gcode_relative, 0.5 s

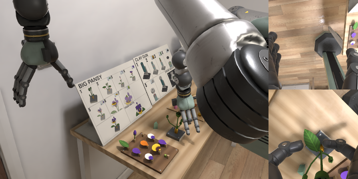R 449 -239 81, -5 -22 -97, -84 54 -8, 32, tips 0 -27 129, 23 93 137, 0 23 130, -23 93 137. L 562 341 379, 0 0 -100, 0 -100 0, 126, tips 0 76 145, 23 -74 147, 0 -74 147, -23 -74 147. Base. Camera -13 533 667, 65 -61 -45, -67 -74 3

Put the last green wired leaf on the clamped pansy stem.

T1 G91 G1 X14.4 Y52.1 Z51.9 A3.4 B-3.6 C-5.7 S35.0
T1 M100 (index) 0.0 3.9 -4.2
T1 M100 (ring) 0.0 3.9 -4.2
T2 G91 G1 X-0.4 Y-0.4 Z0.3
